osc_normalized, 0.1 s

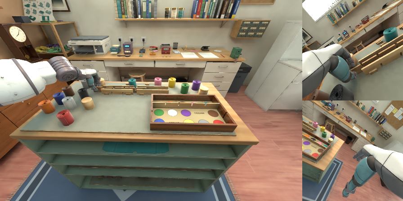R 512 -557 336, 0 0 -100, 100 0 0, 119, tips 21 -14 152, 30 130 154, 6 130 155. L 872 407 52, 25 1 -97, -97 -3 -25, 17, tips 21 -39 153, 30 -77 155, 5 -77 154. Base. Head 4 38. Camera 263 6 429, 79 6 -61, 7 -100 0

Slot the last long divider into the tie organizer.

[0.000, 0.000, 0.000, 0.000, 0.000, 0.000, -1.00, 0.000, 0.000, 0.000, 0.000, 0.000, 0.000, 0.000, 0.000, 0.000, 0.000, 0.000, 0.000, 0.000, 0.000, 0.000, 0.71, 0.000, 0.000, 0.000, 0.000, 0.000, 0.000, 0.000, 0.000, 0.000, 0.000, 0.000, 0.000, 0.000, 0.000]
